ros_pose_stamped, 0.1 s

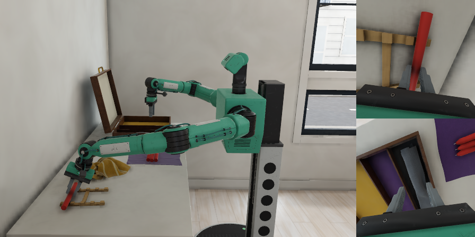R 544 -384 177, 1 0 -100, 17 99 0, 48. L 832 425 31, 41 1 -91, 91 6 41, 20. Base. Camera 405 1667 686, -2 -97 -25, -100 1 2
right_pose: {position: {x: 0.5435, y: -0.3836, z: 0.1767}, orientation: {x: 0.084, y: 0.996, z: 0.002, w: 0.004}}
right_gripper: {position: 0.0484}
left_pose: {position: {x: 0.8318, y: 0.4254, z: 0.0311}, orientation: {x: 0.671, y: 0.712, z: 0.144, w: 0.149}}
left_gripper: {position: 0.0197}
base: {forward: 0.0000, left: 0.0000, turn_left: 0.000}

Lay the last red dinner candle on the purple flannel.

right_pose: {position: {x: 0.5436, y: -0.3837, z: 0.1766}, orientation: {x: 0.084, y: 0.996, z: 0.002, w: 0.004}}
left_pose: {position: {x: 0.8312, y: 0.4257, z: 0.0418}, orientation: {x: 0.671, y: 0.712, z: 0.144, w: 0.149}}
left_gripper: {position: 0.0169}
base: {forward: 0.0000, left: -0.0002, turn_left: 0.000}
